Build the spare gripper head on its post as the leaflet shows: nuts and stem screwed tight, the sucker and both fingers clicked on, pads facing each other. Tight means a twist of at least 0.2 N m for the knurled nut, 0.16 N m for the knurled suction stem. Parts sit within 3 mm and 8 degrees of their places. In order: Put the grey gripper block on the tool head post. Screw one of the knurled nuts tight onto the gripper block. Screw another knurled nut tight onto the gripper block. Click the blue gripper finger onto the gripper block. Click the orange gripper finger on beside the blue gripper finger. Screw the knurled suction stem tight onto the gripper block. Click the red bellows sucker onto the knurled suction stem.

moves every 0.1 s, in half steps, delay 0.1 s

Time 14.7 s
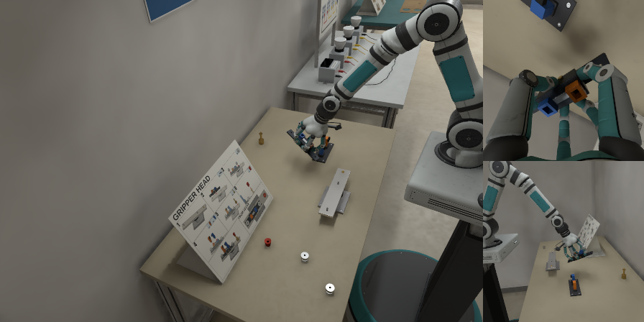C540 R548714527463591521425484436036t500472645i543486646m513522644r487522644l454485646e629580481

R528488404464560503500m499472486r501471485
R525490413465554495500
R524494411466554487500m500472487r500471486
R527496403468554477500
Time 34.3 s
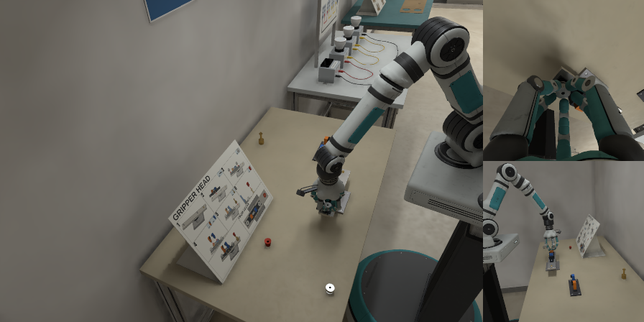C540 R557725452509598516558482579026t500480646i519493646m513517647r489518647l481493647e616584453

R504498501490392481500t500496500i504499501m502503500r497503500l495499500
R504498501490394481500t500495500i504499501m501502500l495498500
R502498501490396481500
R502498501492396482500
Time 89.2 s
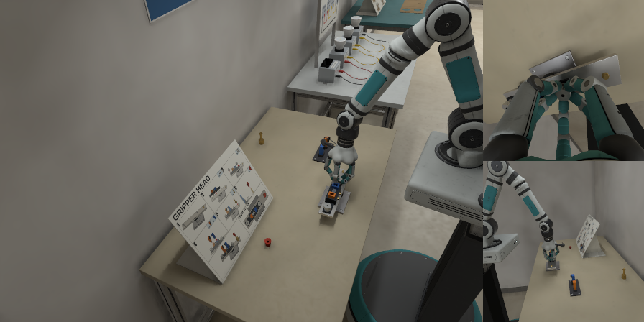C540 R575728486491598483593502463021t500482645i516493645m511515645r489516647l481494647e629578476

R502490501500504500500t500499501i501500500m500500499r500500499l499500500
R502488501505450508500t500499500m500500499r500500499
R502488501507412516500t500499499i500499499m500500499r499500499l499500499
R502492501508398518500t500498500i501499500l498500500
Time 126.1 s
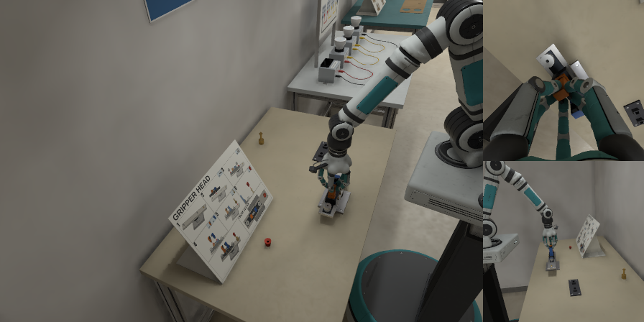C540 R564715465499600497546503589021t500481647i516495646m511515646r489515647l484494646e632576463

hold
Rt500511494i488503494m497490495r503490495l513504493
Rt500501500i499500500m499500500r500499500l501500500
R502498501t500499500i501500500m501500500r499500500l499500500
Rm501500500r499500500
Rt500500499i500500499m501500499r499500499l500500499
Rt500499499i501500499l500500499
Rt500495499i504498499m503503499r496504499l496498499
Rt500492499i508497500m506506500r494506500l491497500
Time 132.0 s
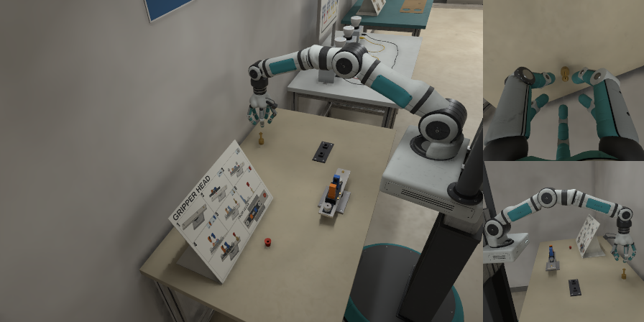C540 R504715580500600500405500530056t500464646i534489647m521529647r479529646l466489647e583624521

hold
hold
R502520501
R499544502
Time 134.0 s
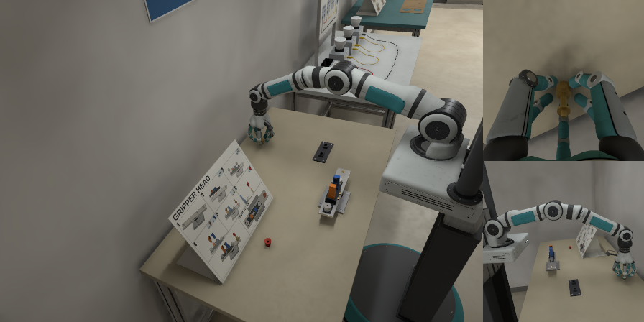C540 R503744581499600500411499546037t500472645i524492645m515521645r485521644l476492645e578641525

Rt500506501i497501502m498497502r502497502l503501502
R503498499t500509501i492503501m495493501r505493501l508503501
Rt500510500i491503500m494492500r506491500l507502500
Rt500503499i494502498m496495498r503496498l506502498
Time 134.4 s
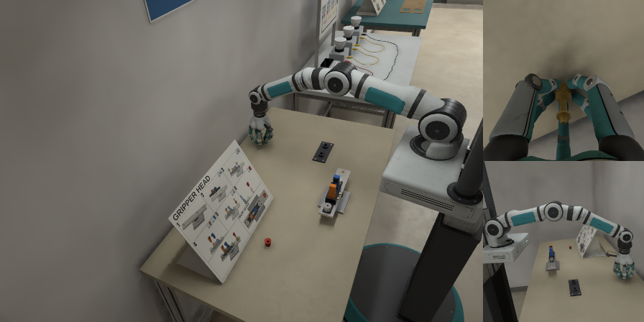C540 R502745581499600500411499546028t500479647i521493647m513518647r487518647l479493647e578641525

Rt500507496i490503494m493491494r506491494l511504494
Rt500510494i485505491m490487491r509487491l516505491
Rm491488492r509488493
Ri487505493
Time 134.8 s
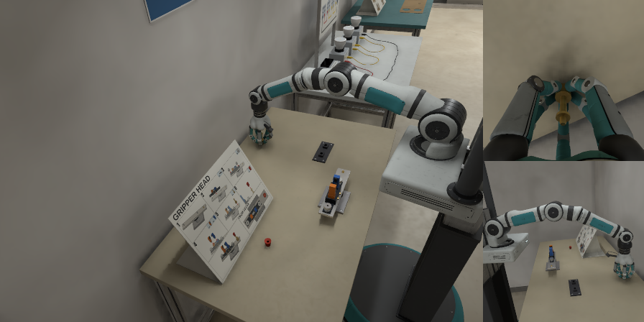C540 R502745581499600500411499546021t500482646i517494646m511515646r489516646l482494646e578641525

Rr508489493l514506492
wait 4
R504496500
hold
R503496499
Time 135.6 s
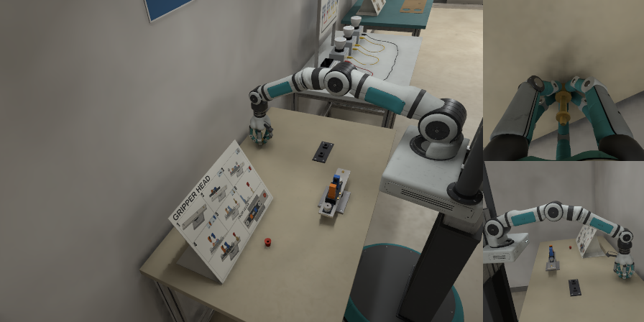C540 R503745581499600500411499546021t500482646i517494646m511515646r489516646l482494646e578641525

hold
hold
R508470495502490501500
R515444489503478503500
R523438479508468507500
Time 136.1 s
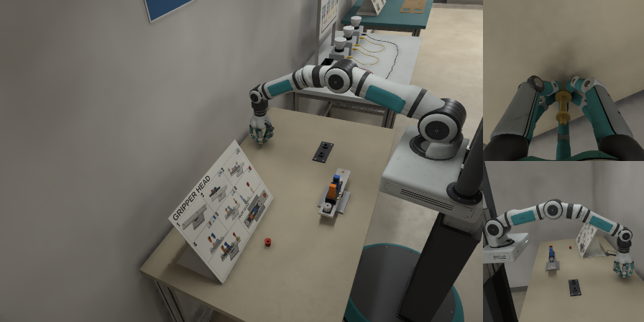C540 R503741580499600501409499542021t500482646i517494646m511515646r489516646l482494646e579638524

R531452469511462511500
R536458462512458513500
R543462461518454513500
R547466456522450515500
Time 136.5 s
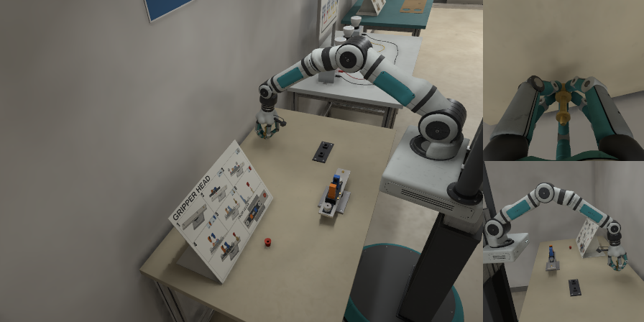C540 R511730572487599510401486508021t500482646i517494646m511515646r489516646l482494646e588611516

R552466449527444514500m492487492r507488492
R558466445533436515500
R562466440535428509500
R565466437534424500500
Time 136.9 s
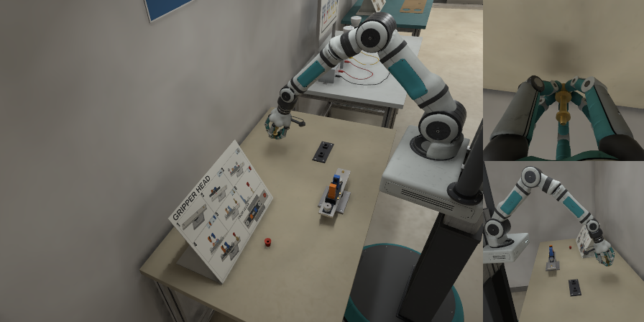C540 R520724562471593521409480465021t500482646i518494646m511515646r489515645l482494646e597596509

R563468436531422491500
R563470436531420482500
R565470437529420479500
R565472437529420479500
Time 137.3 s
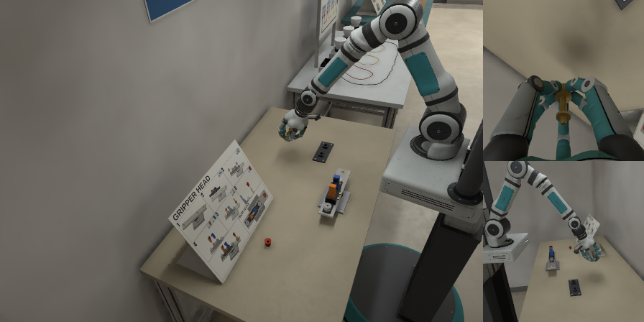C540 R533717548465591524445501417021t500482646i518494646m511515646r489515645l482494646e609583499

R562474438522422476500
R557476441514426469500
R556478444509428465500
R556480444502428462500
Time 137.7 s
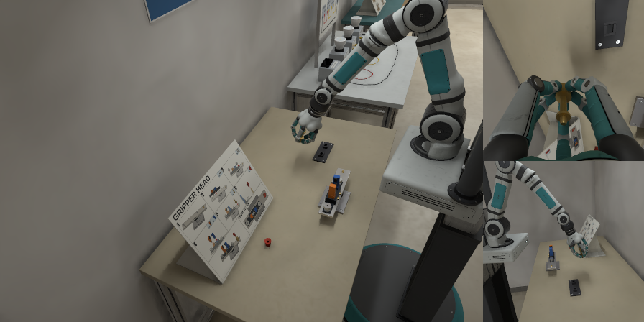C540 R546712535470594519501520402021t500482646i518494646m511515646r489515645l482494646e620576490

R556480442495430462500
R556482442491432462500
R557490441491434469500
R556498442490438475500
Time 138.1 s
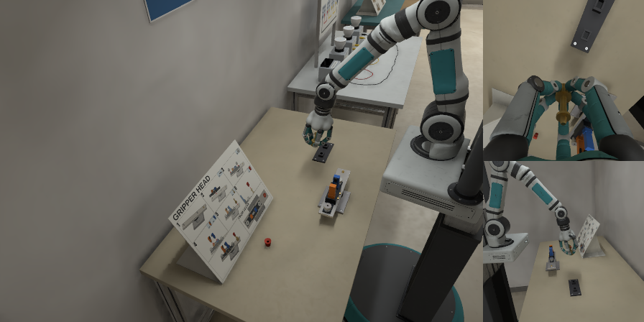C540 R559709522490599506554510417021t500482646i518494646m511515646r489515645l482494646e627573484

R548510454492450482500
R530524473495470492500
R512526490497486497500m492488492r506488493l514506492
R505514498
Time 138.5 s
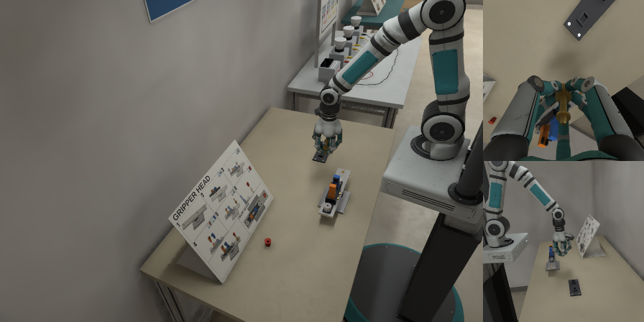C540 R567713513500600500578500438021t500482646i518494646m511515646r489515645l482494646e627573483

R502502501500498500500
hold
hold
hold
hold
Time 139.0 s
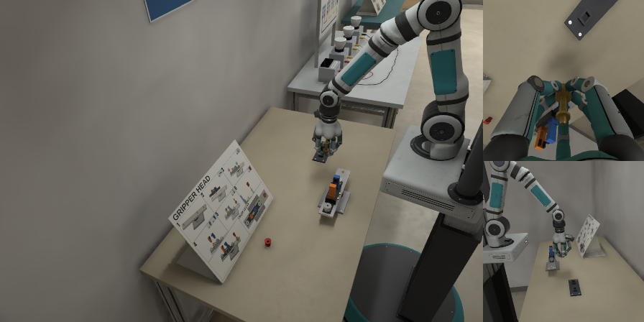C540 R567713513500600500579500439021t500482646i517494646m511515646r489515645l482494646e626573483

hold
R501498503
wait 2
R504498500
B499500500
B490500500
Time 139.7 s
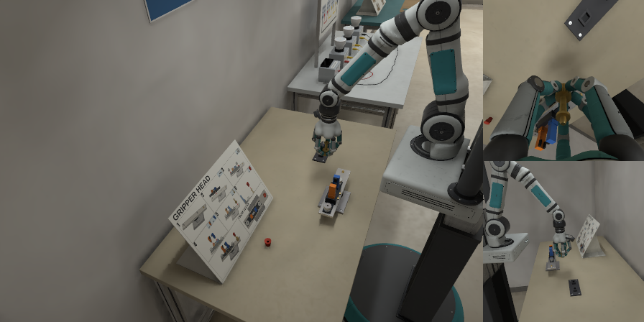C540 R567714513500600500579500439021t500482646i517494646m511515646r489515645l482494646e626573484

B475500500
B462500500
R510494497501500503500 B458501500
B463501500
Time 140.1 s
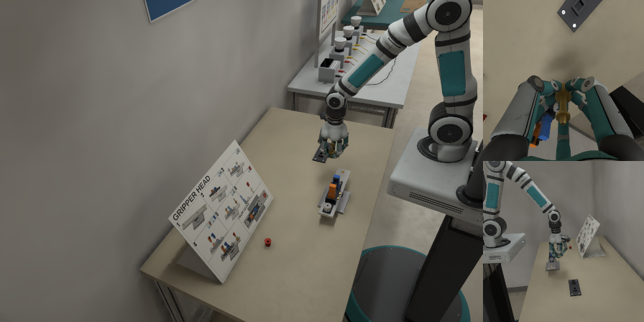C540 R574714508501600500579499439021t500482646i517494646m511515646r489515645l482494646e634573478

B476500500
R493502506
hold
Ri487504493r507489494
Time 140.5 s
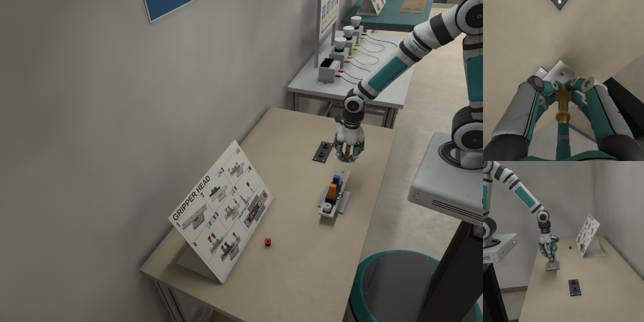C540 R584713501499600500579501439021t500482646i517494646m511515646r489515645l482494646e643573472

hold
hold
hold
hold
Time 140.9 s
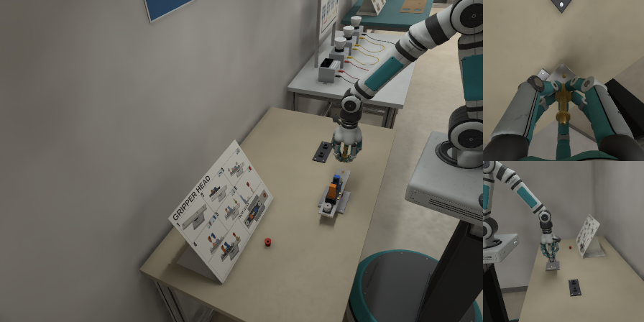C540 R583714502500600500579500439021t500482646i517494646m511515646r489515646l482494646e642573472

hold
R502524501
R502550501
R502554501
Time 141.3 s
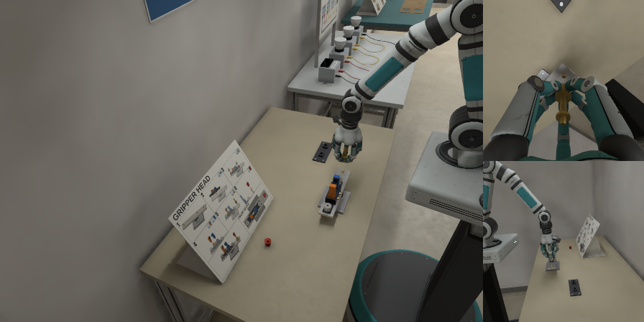C540 R583717502500600500579500439021t500482646i517494646m511515646r489515646l482494646e638575474

R502540501
R504520500
hold
hold
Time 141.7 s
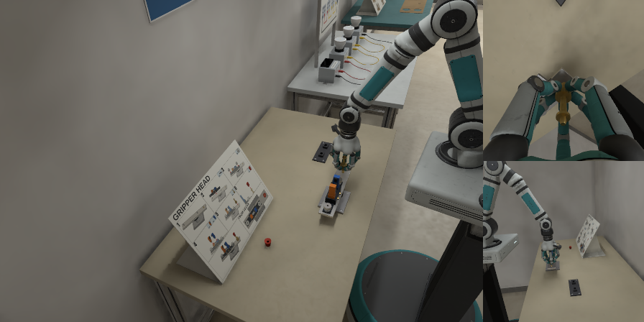C540 R583725502500600500579500439021t500482646i517494646m511515646r489515646l482494646e633577477

Rt500510495i488505493
hold
hold
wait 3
R504504501498502499500
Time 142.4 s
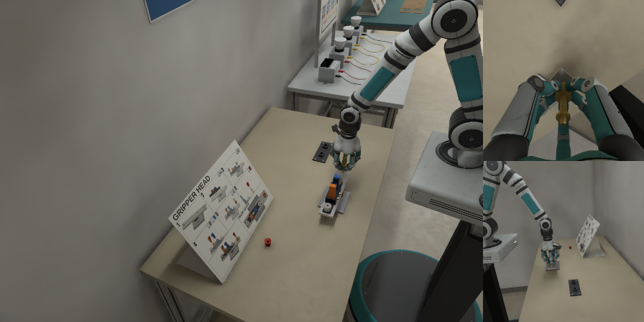C540 R583725502500600500579500439021t500482646i517494646m511515646r489516646l482494646e634577477

R504512501496502499500
R504514501498502499500
R502510501
R503508499
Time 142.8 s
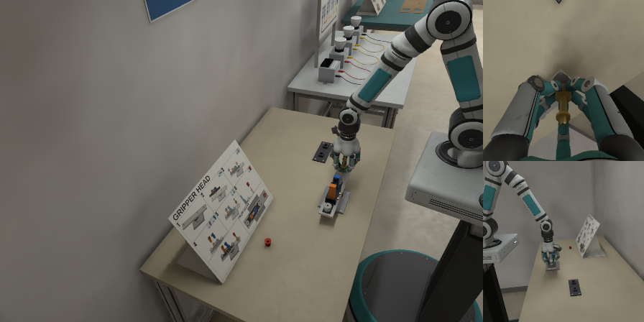C540 R583728502500600499578499437021t500482646i517494646m511515646r489516646l482494646e631578478

R504508500500508500500
R504504501500544500500
R504498501499584502500i488505494r506488493
R504500501499602502500
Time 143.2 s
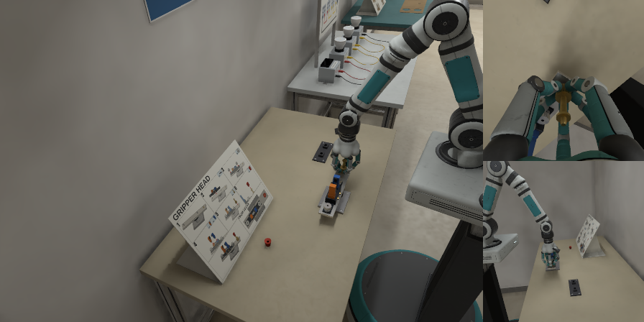C540 R583729502500600499554499416021t500482646i517494646m511515646r489516646l482494646e630579479

R502500501500602500500
R502496501500572500500
R502492501500530500500
R502492501
